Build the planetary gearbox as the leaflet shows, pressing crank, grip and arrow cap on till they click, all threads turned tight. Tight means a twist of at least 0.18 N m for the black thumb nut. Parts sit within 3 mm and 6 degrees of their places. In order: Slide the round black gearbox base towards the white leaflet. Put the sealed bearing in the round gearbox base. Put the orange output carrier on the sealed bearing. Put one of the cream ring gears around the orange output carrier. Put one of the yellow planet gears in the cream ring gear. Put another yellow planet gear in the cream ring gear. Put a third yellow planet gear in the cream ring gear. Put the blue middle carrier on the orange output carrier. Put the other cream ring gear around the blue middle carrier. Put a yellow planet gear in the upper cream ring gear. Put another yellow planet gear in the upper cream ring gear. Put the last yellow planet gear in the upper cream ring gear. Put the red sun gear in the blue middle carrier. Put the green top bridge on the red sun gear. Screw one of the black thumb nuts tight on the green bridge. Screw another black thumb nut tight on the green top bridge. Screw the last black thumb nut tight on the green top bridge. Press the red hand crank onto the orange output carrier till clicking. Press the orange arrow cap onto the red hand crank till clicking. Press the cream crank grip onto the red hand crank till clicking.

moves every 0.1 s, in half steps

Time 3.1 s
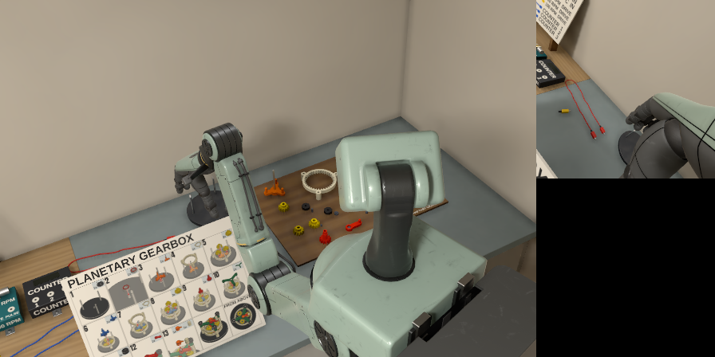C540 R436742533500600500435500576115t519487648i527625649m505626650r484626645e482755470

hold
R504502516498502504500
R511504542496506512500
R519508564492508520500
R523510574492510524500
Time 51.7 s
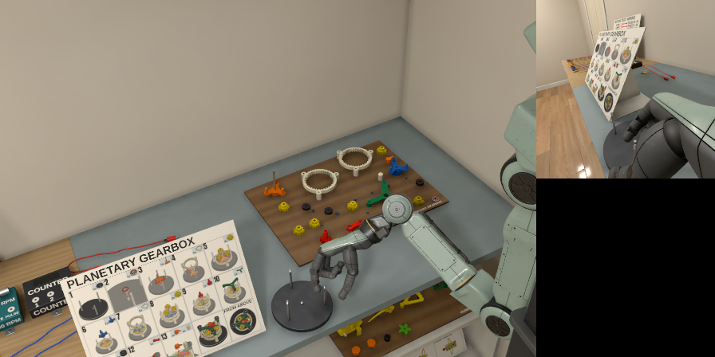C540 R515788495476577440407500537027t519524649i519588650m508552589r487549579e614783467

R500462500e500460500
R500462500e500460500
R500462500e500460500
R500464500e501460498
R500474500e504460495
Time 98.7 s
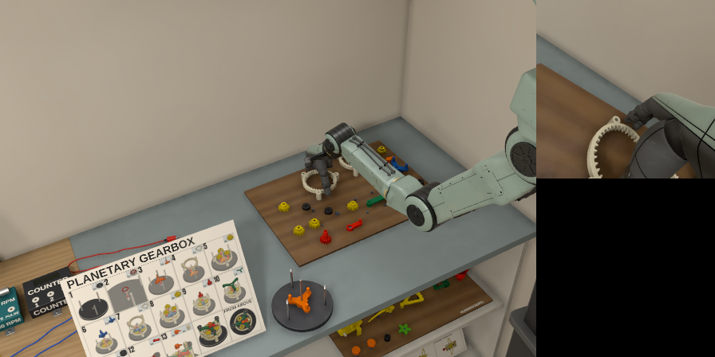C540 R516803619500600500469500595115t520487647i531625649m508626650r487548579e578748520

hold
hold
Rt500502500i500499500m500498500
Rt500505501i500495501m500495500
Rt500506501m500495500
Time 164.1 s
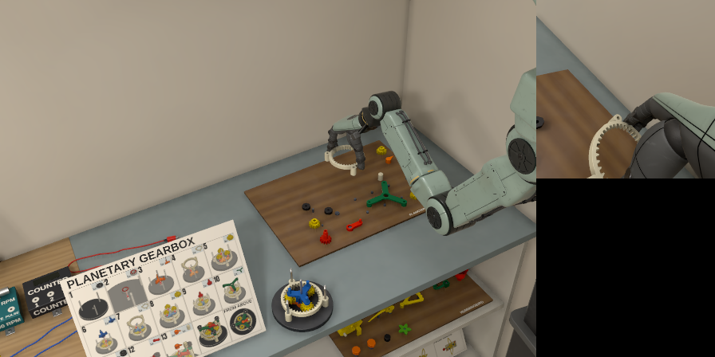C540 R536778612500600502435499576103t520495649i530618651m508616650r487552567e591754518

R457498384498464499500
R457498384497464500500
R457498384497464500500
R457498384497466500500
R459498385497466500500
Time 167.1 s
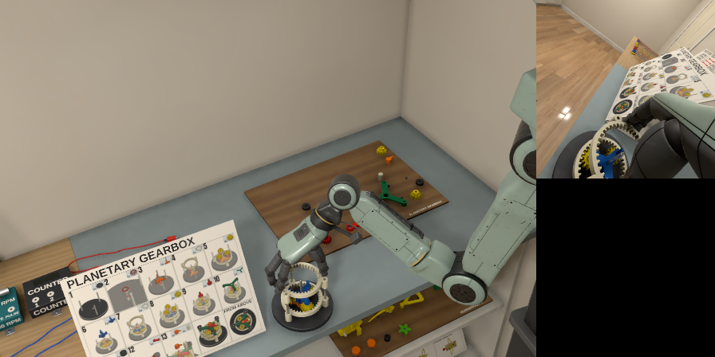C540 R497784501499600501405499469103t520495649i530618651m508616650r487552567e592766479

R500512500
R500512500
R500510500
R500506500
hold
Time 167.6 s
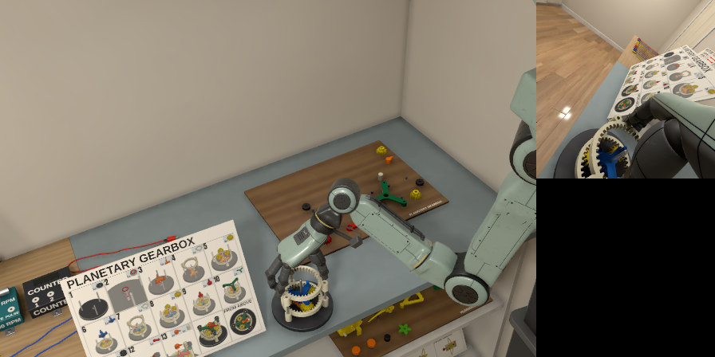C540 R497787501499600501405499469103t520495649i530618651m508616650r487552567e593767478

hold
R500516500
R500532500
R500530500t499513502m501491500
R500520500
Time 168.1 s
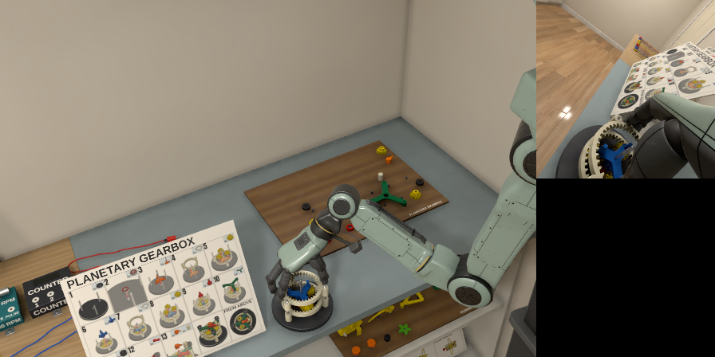C540 R497792501499600501405499469103t520494649i530618651m508616650r487552567e595767477

R500516500
R503516500
hold
R500502500
hold
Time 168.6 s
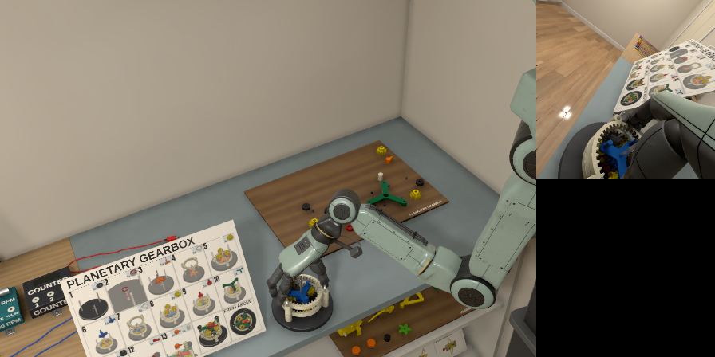C540 R497795500499600501405499469104t520494649i530618651m508616650r487552567e596767477

hold
Rt500510501i500497500m500493500
Rt500503500i500499500m500498500
Rt500499500i500501500m500501500
hold
Rt500500501i500502500m500501500
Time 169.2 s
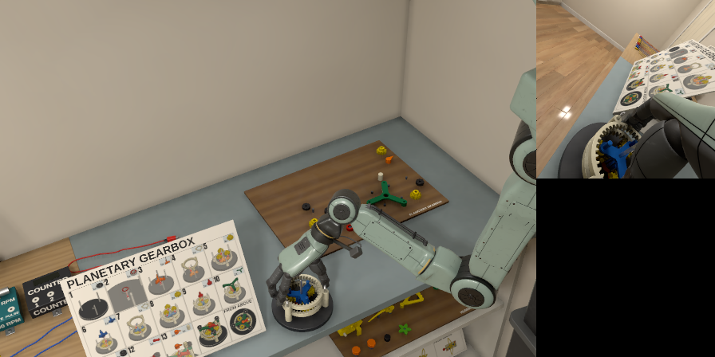C540 R497795500499600501405499469107t520492648i530618651m508617650r487552567e596767477

Rm500501500
Rt500498500i500501500m500503500
Rt500497499m500505500
Rm500504500
Ri500503499m500504500r500498505
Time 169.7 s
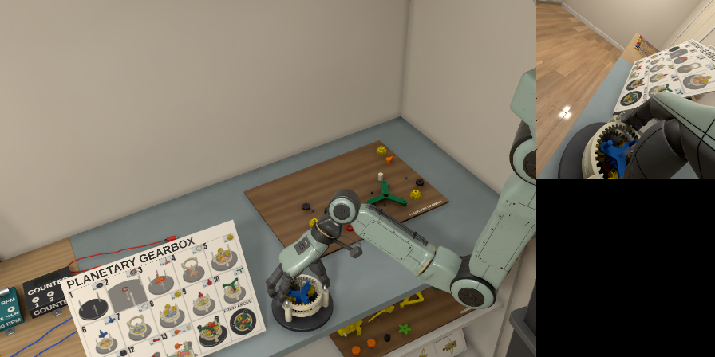C540 R497795500499600501405499469113t520489648i530619651m508622650r487552567e596767477

hold
hold
Ri500504499m500501500r500499503
Ri500505499r500499505
Rr500499506
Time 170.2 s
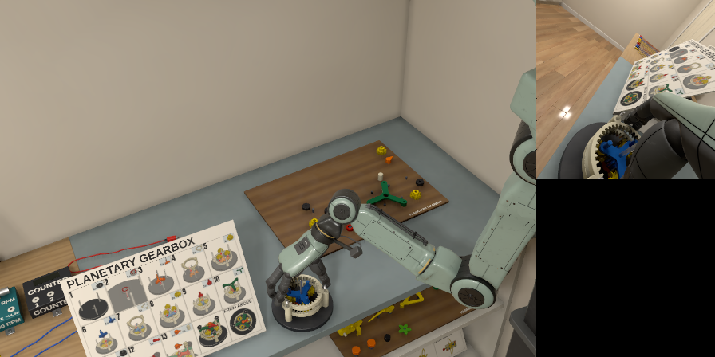C540 R497795500499600501405499469115t520488648i530623650m508624650r487549576e596767477

hold
Rr500500503
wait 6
Rt500499500
hold
hold
hold
hold
R500498500
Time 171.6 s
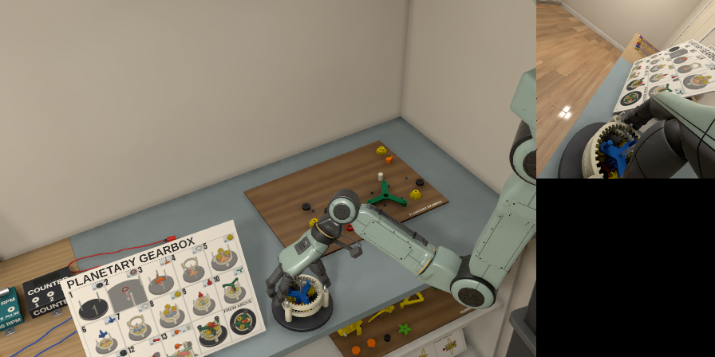C540 R497795500499600501405499469115t519488648i530623650m508624650r487549580e596767477

R500484500
R500470500
R500466500
R500470500
R500484500
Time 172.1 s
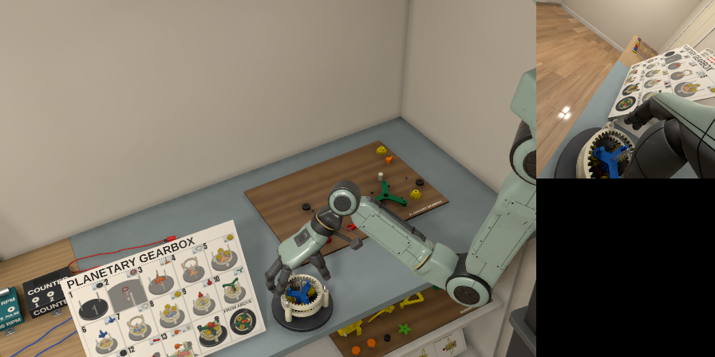C540 R497788500499600501405499469115t519488648i530623650m508624650r487549580e594767478

hold
hold
R500498500m500499500
Ri497502499m498483499
Ri493502499m498450484
Ri491502499m499436456
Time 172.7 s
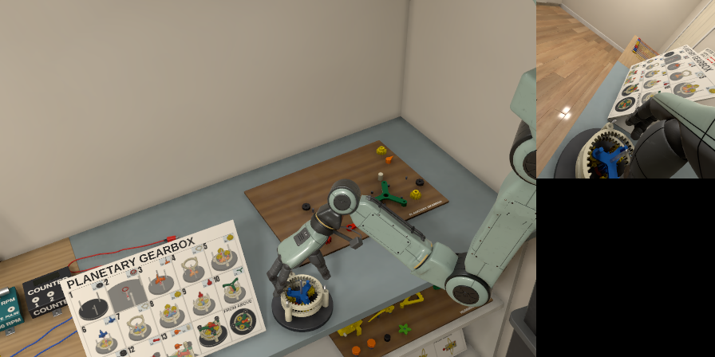C540 R497787500499600501405499469098t519487648i525623650m507585640r487549580e594767478

Ri493503499m501455448
Rt500499500m501481465
hold
Rm500498492
hold
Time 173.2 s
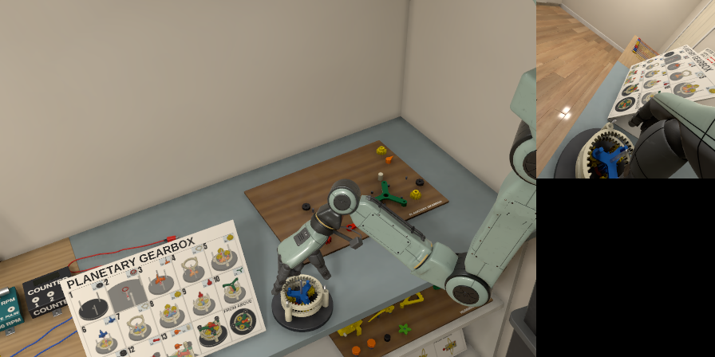C540 R497787500499600501405499469083t520486647i520624649m507552592r487549580e594767478

R503496515t500505501i500496501
R509486543t500509501i500493501
R512484571497498500500t500512501i500491500
R516494589496494499500t500510501i499493499
R517500601496492499500
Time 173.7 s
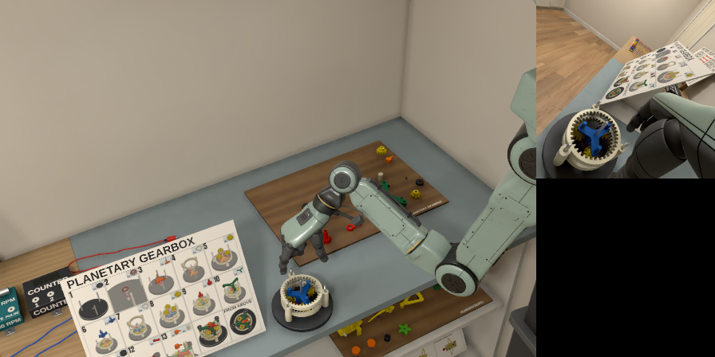C540 R500785517499600498406498466062t520501651i519610650m507552590r487549580e590765485

R518500602496494499500t500504498i500494499
R518498602496494499500t500503498i500492500
R517500601497494500500t500506499i500490500
R517500601497496500500t500508500i500490500
R518500602496496499500t500510500i500490500
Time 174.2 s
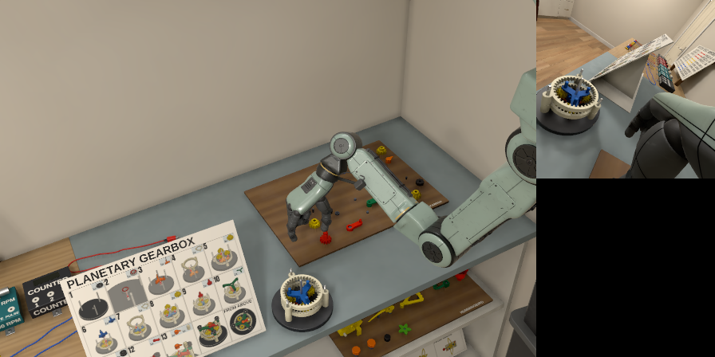C540 R504785545499600494408496461046t520509649i519597650m507552590r487549580e584759501

R520500600496494499500t500511500i500490500
R518500602497494500500t500511500i500489500
R518510596497496500500t500511500i501489500
R517524588497496500500t500510500i500493500
R512540566t500510500i500495500
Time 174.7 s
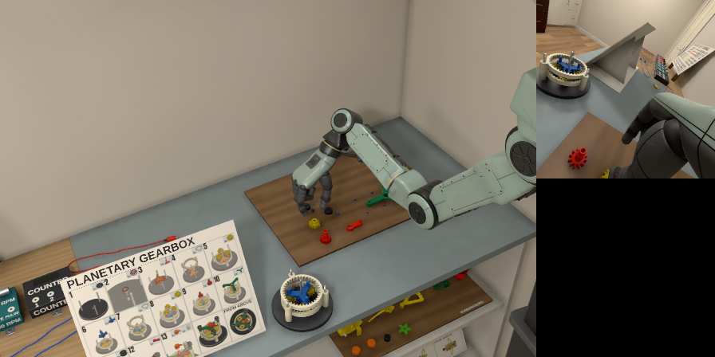C540 R509789572499599489410494457022t519526649i520583650m507552589r487549580e579748522

R506552538t500499500i500498500
R503546512t501502499i501493499m500500499r500500499
R500522500t500501500i500498500m500501500r500499500
Rt500504500i500499500m500500501
Rt500503500r500500501
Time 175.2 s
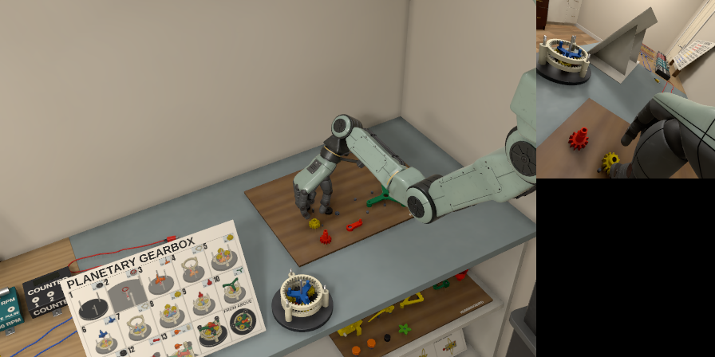C540 R510796574499599489410495457017t520530648i521579650m508552589r487548580e579746525

Rt500501500i500499500
R500508500t500504499i500494499m500500498r500501499
R500522500500504500500t500502500i499500500m500501500r500500499
R500530500500506500500i500499500
R501532498i500503501r500500501
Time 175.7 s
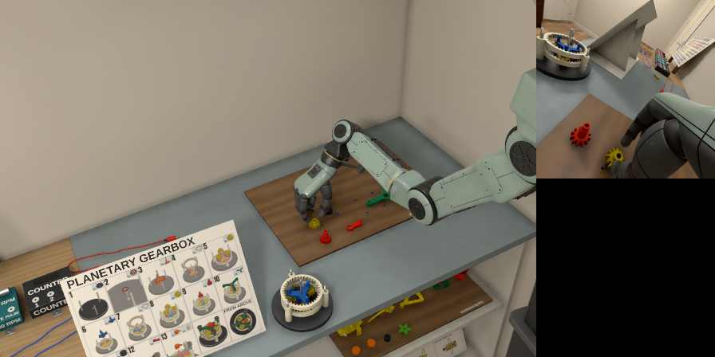C540 R510802574499599489409495459014t520533648i521578650m508553589r487548579e580746524

R502524501
hold
hold
Rt500501500i500496499
Rt499504500i500493499
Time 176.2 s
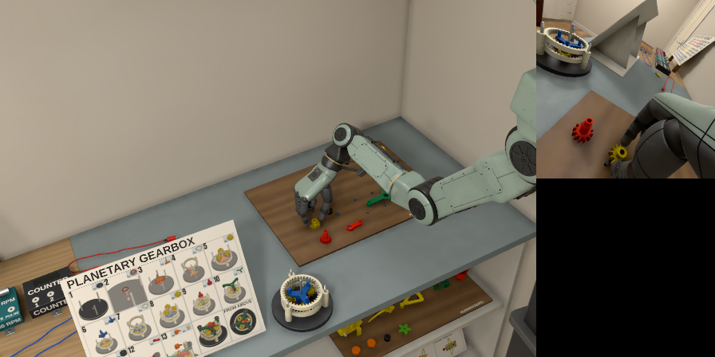C540 R510804575499599490409495459013t520533648i521577650m508553590r487549580e580746524

Ri500494500
Rt500504500i500496500
Rt500504500i500495500
Rt500504500i500495500
Rt500504500i500500499
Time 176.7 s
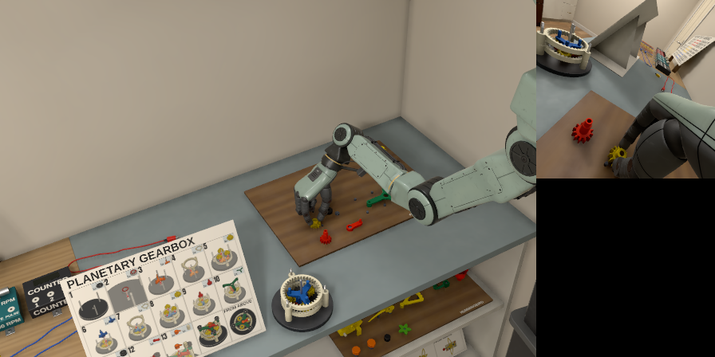C540 R510803575499599490409495459005t519538649i521571651m508553590r487549580e580747524

R500502500t500505500i500501499
Rt500501500i500497500
Rt500504499i501492499m500499498r500500498
Ri501491498m500500496r500500496
Rt501506498i501492498m500500496
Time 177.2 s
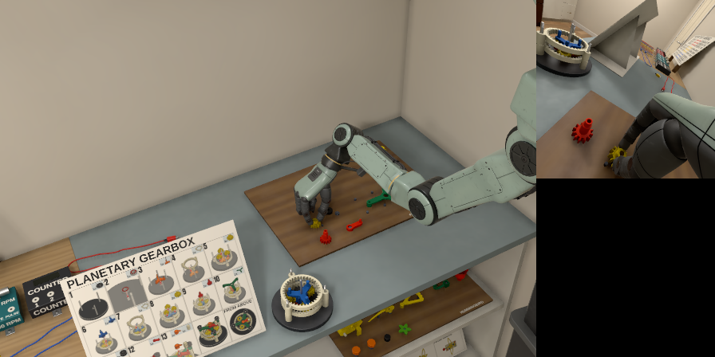C540 R510803575499599490409495459004t519539649i521570651m508553587r487549577e580746524

Rm500500496r500500496
Rm500500496r500500497
Rm500500496r500500497
R498498499m500500496r500501497
R499472494
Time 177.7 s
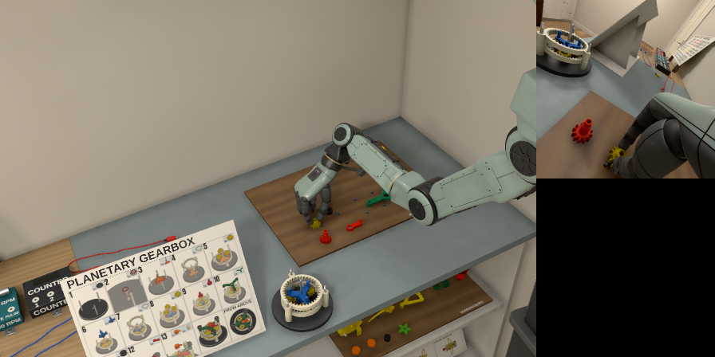C540 R510803574499599490409495459004t519539649i521570651m508553581r487550572e580747524

R498442486
R496434466500506500500
R494444444500512500500
R489464424500520500500
R488480413497526500500
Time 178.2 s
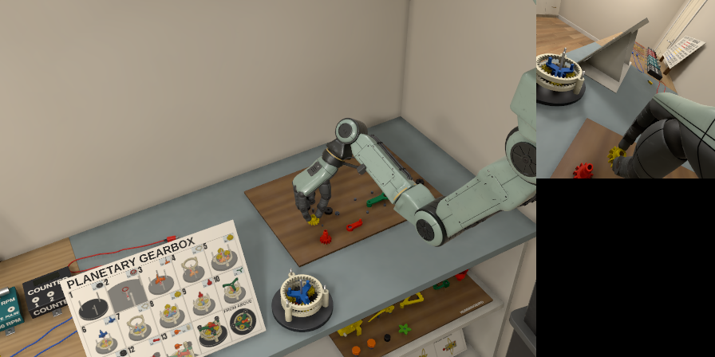C540 R508789561497600491405495471004t519539649i521569651m508553580r487550571e583754513

R488488403497528500500
R487490398499528502500
R487492398499526502500
R487490398497526500500
R486490396497526500500
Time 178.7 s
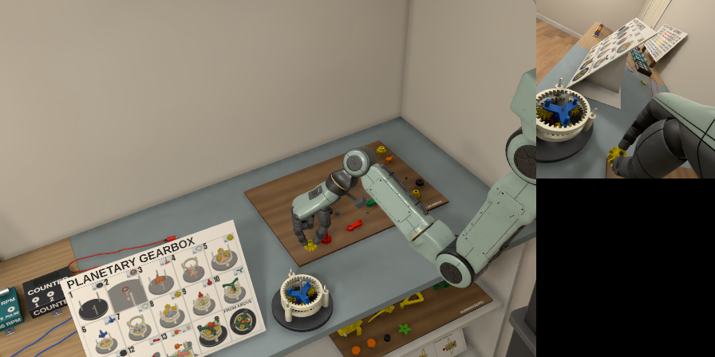C540 R504785533494599491400494497004t519539649i521569651m508553580r487550571e592765490

R486490399499528502500
R488492406498530503500
R489494417498530503500
R491504431499520502500
R493514445
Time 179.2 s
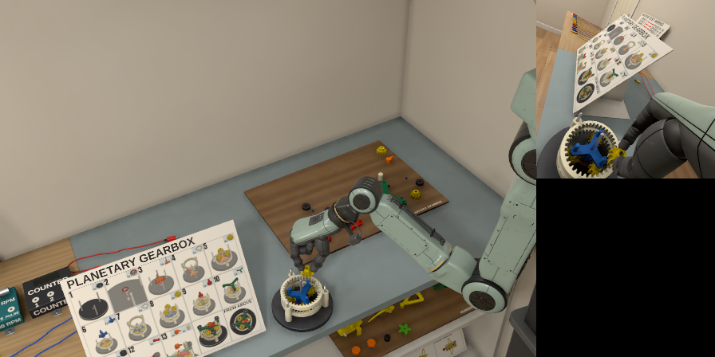C540 R501785510491599492402493520004t519539649i521569651m508553580r487550571e602768474

R496512466
R499504489
hold
hold
hold
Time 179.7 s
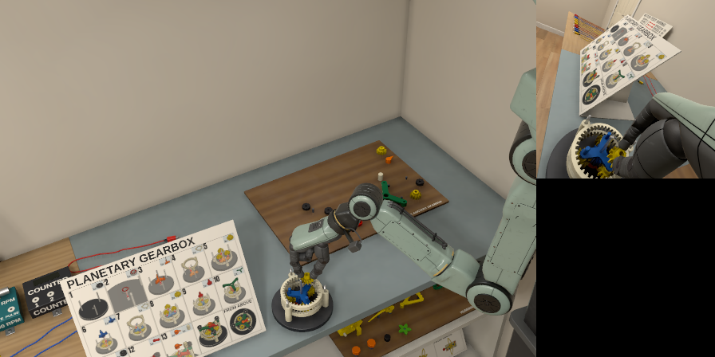C540 R501786507491599492402493520004t519539649i521569651m508553580r487550571e604769473

R502500501501500498500
R503500502502500497500
R502502501
R502504501501500498500
R500508500
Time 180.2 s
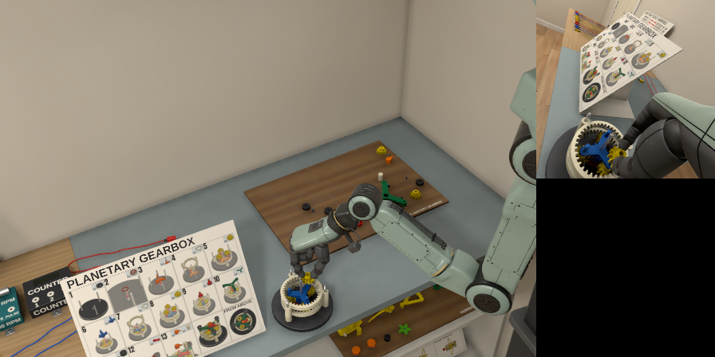C540 R501786507493600493402494520004t519539649i521569651m508553580r487550571e604769473

R500510500
R500512500
R500512500
R500510500
R500510500
